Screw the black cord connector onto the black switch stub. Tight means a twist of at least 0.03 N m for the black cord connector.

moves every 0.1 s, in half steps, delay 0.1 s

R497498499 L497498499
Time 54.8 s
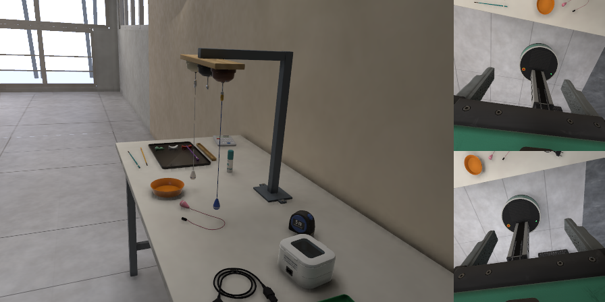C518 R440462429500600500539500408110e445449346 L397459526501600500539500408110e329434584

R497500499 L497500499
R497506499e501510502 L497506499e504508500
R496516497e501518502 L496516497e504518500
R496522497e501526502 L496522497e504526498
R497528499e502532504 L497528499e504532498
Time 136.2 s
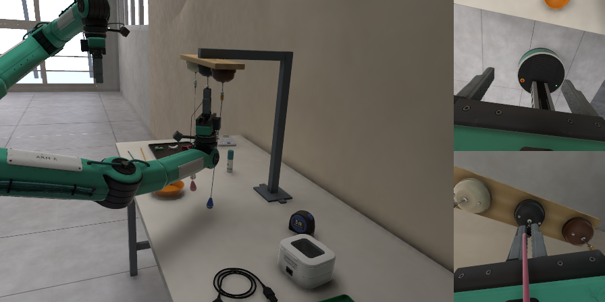C518 R486540512500400500487500401008e437586432 L397541526501600500539499408110e329515584

hold
hold
hold
hold
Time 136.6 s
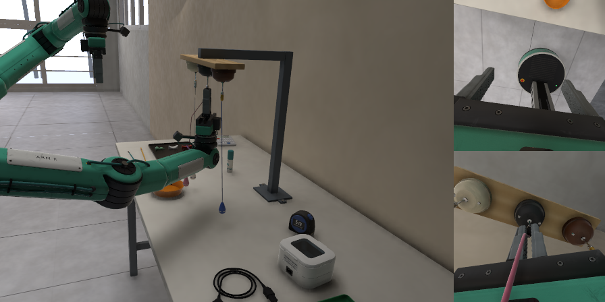C518 R486540512500400500487500401008e437586432 L397541527501600500539499408110e329515584

hold
hold
hold
hold
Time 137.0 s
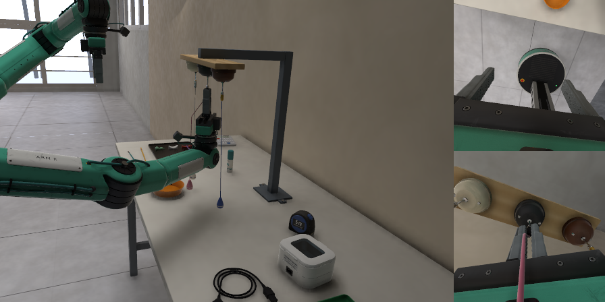C518 R486540512500400500487500401008e437586432 L397541526501600500539499408110e329515584

hold
hold
hold
hold
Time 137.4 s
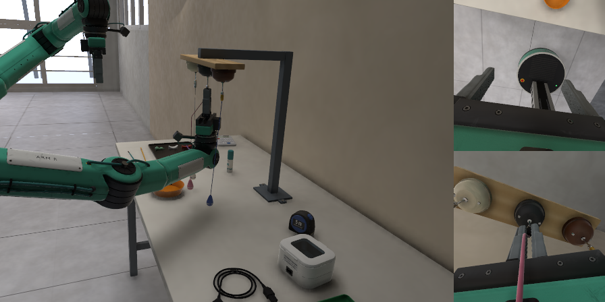C518 R486540512500400500487500401008e437586432 L397541526501600500539499408110e329515584

hold
hold
hold
hold
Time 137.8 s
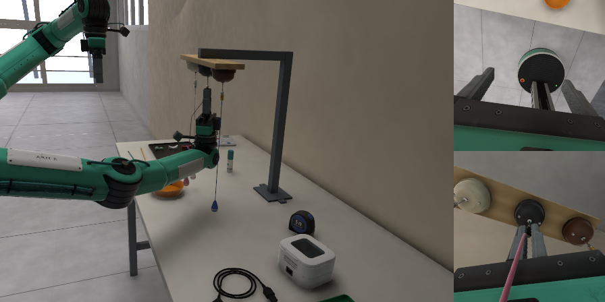C518 R486540512500400500487500401008e437586432 L397541526501600500539499408110e329515584

hold
hold
hold
hold
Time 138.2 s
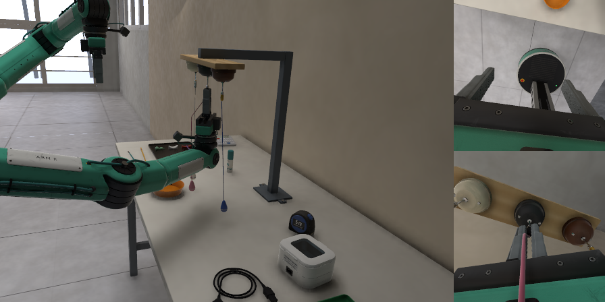C518 R486540512500400500487500401008e437586432 L397541526501600500539499408110e329515584

hold
hold
hold
hold
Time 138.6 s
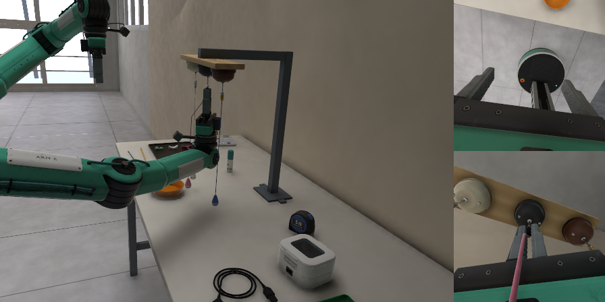C518 R486540512500400500487500401008e437586432 L397541526501600500539499408110e329515584

hold
hold
hold
hold
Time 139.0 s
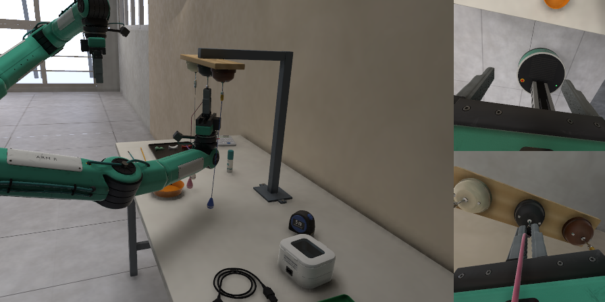C518 R486540512500400500487500401008e437586432 L397541526501600500539499408110e329515584

hold
R498498496500526500515
R500498496500554500509
R500498496500580500500
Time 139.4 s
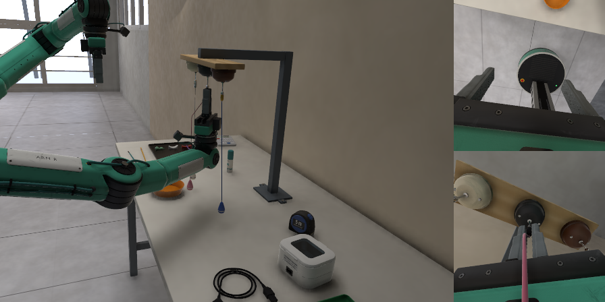C518 R486540512500400500474500403020e437586432 L397541527501600500539499408110e329515584

R497498495502598499500
R497498495502604499500
R496496497502604499500
R496496497502606499500
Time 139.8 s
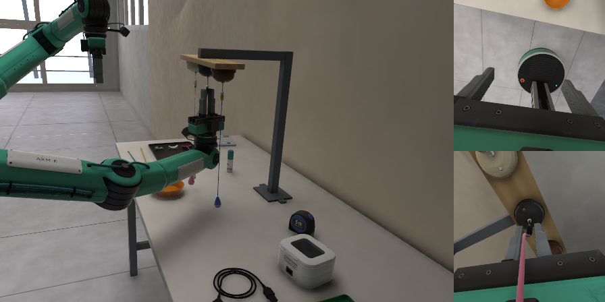C518 R486540511500400500417500444017e437587432 L397541527501600500539499408110e329515584

R497496495502606499500
R497498495502606499500
R497498495503606501500
R498498496502606499500
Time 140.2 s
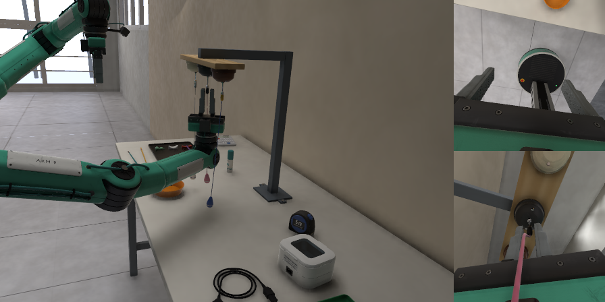C518 R486540511500400500402500519017e436588432 L397541526501600500539499408110e329515584

R498498496502606499500
R497498495502606499500e488508513
R496498496502606499500
R496498497502606499500
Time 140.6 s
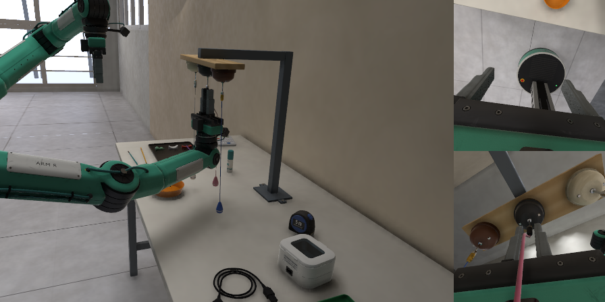C518 R486541511500400499445500583017e435590433 L397541527501600500539499408110e329515584

R498496496502606499500
R497498495501606502500
R497498495501606502500
R497498495502608499500
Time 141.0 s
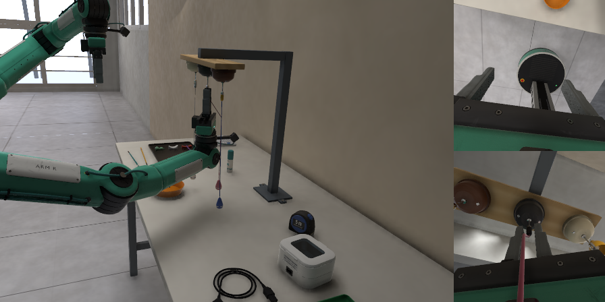C518 R486541511500400500530500595017e434592434 L397541527501600500539499408110e329515584

R498496496501604497500
R498496496500588500500
R498498496500564500483
R497498495500512500500
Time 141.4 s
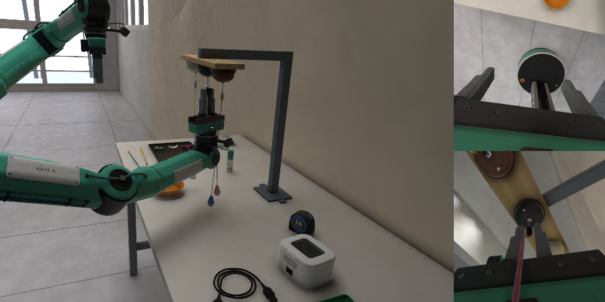C518 R486540511500400500579500562017e433592434 L397541527501600500539499408110e329515584

R496498496500460500500
R498496496500422500500
R497498495500402500500
R497498495500394500500
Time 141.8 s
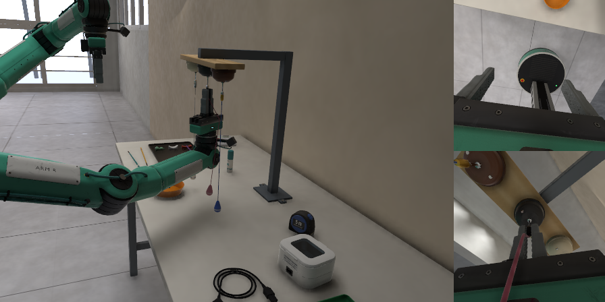C518 R486540511500400500554500584008e433592434 L397541526501600500539499408110e329515584

R497498495500392500500
R498498496500394500500
R498498496499394498500
R498498496497396499500
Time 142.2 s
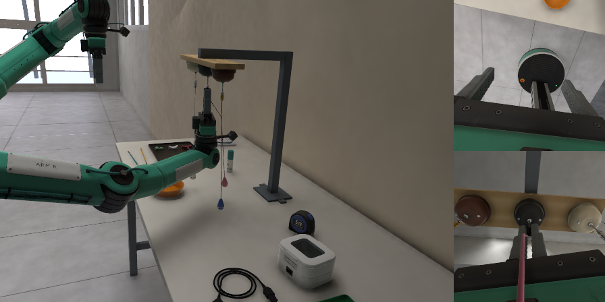C518 R486540511500400499477499597008e434590434 L397541526501600500539499408110e329515584

R498498496498394501500
R497498495498394501500
R498498496498394501500
R498498496500394500500
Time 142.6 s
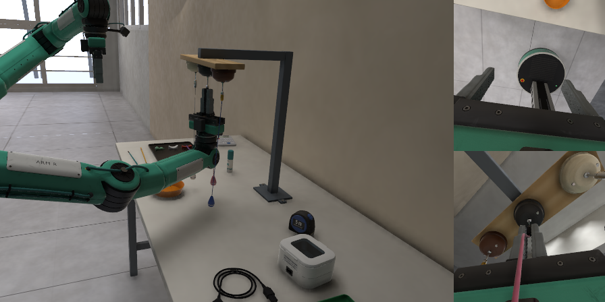C518 R486540511500400500414500552008e435589433 L397541527501600500539499408110e329515584

R498498496500394500500
R498498496498392501500
R498498496498394501500
R498498496498396501500
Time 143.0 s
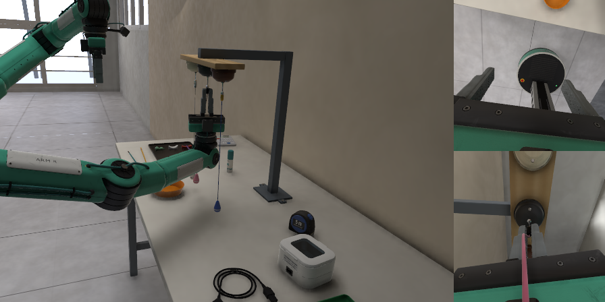C518 R486540511501400500403499475008e436588432 L397541526501600500539499408110e329515584

R498500496500394500500
R498500496500394500500
R498500496497396499500
R498500496497412499500
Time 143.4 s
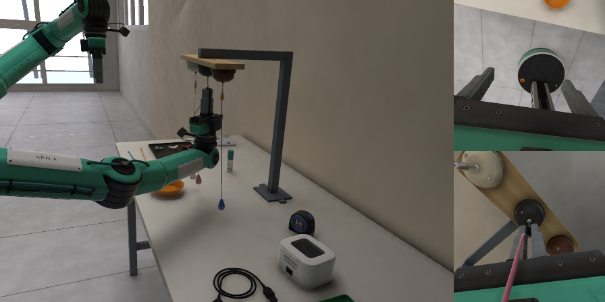C518 R486540511501400500449500414008e437586432 L397541527501600500539499408110e329515584

R498500496498432501500
R498500496500460500500
hold
hold
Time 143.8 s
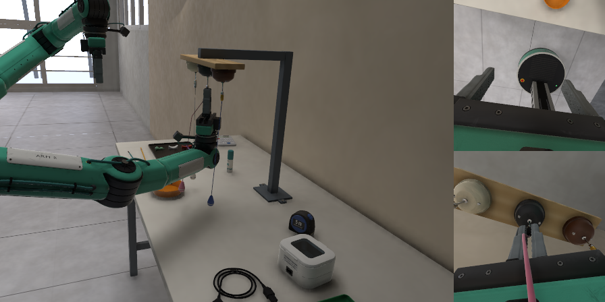C518 R486540512500400500489500401008e437586432 L397541527501600500539499408110e329515584

hold
R498500496500528500514
R498500496500556500509e493508504
R498498496500582500500
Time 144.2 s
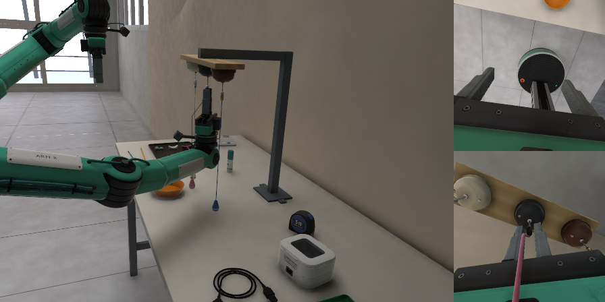C518 R486540512500400500476500403022e437586432 L397541527501600500539499408110e329515584

R497496495502598499500
R497496495502606499500
R496498496502606499500
R498498496502608499500
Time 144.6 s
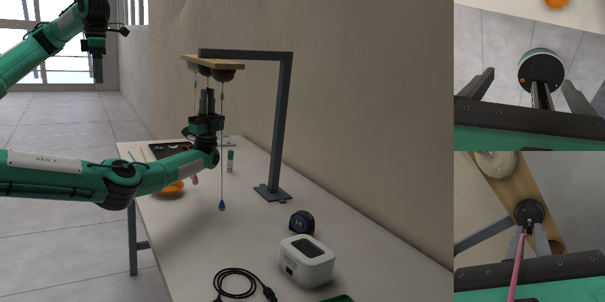C518 R486540511500400500418499443017e437587432 L397541526501600500539499408110e329515584

R498496496502606499500
R496496496502606499500
R497498495502608499500
R497498495502606499500
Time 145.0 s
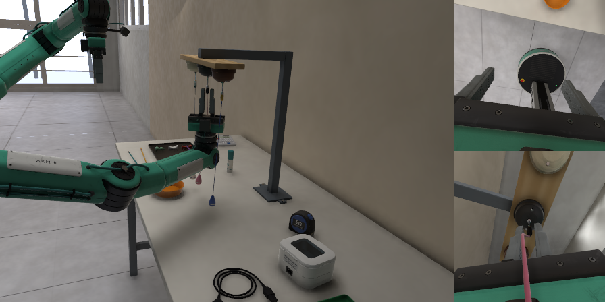C518 R486540511500400500402500518017e436588432 L397541527501600500539499408110e329515584

R498498496503606501500
R496498497502606499500
R496498497502606499500
R497496495502608499500
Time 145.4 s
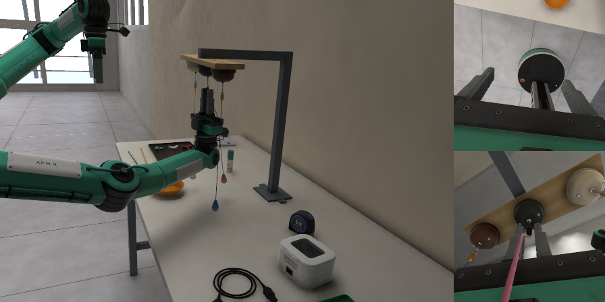C518 R486540512500400500444500583017e435589433 L397541527501600500539499408110e329515584

R497496495502608499500e487510511
R497498495500606500500
R498500496500604500500
R498498496502606499500
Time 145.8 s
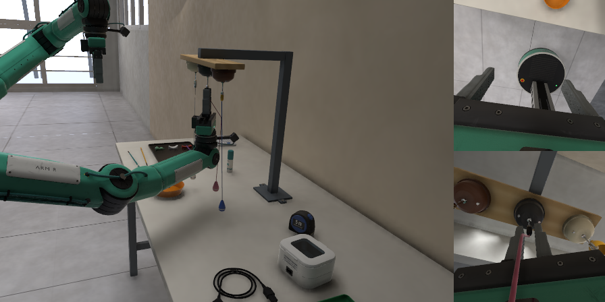C518 R486541511500400500520500598017e433592434 L397541527501600500539499408110e329515584

R498496496502604499500
R496496497502590499500
R497498495502564499483
R497498495500512500500
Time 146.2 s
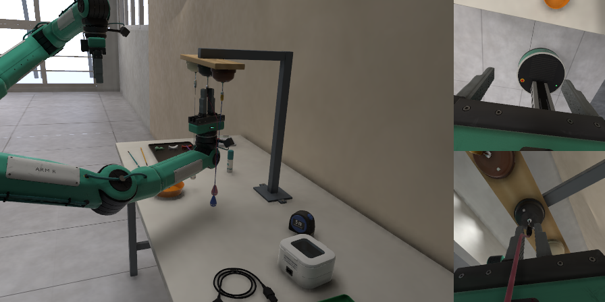C518 R486540512499400500578499562017e433593435 L397541527501600500539499408110e329515584

R498498496498460501500
R498498496500424500500
R497496495500404500500
R497496495498394501500
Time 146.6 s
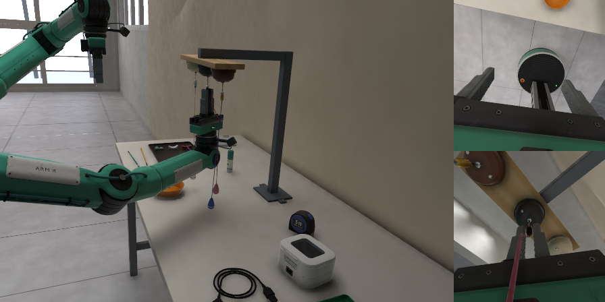C518 R486541511499400500553499585008e433592434 L397541526501600500539499408110e329515584

R497496495498394501500
R497496495500394500500
R498496496500394500500
R498496496500392500500
